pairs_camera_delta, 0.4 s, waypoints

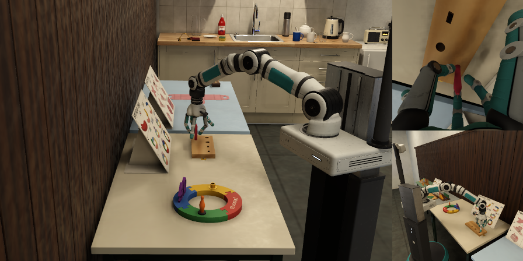R 0 5 2327, -2 94 34, -88 -18 45, 27, tips 0 -21 147, 113 -37 129, 13 18 147, -13 17 147, -110 -35 132. Base. Camera 1661, 2 -94 -34

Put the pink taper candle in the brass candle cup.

position x=+0 y=+9 z=+3 rotation rx=+0.3 ry=+0.0 rz=+0.2 grip=-14 thumb thumb_x=+0 thumb_y=+9 thumb_z=-4 index index_x=-3 index_y=+1 index_z=+3 middle middle_x=-4 middle_y=-6 middle_z=-3 ring ring_x=+5 ring_y=-6 ring_z=-3 little little_x=+0 little_y=-1 little_z=+0 | base forward=+0 left=+0 turn_left=+0.0
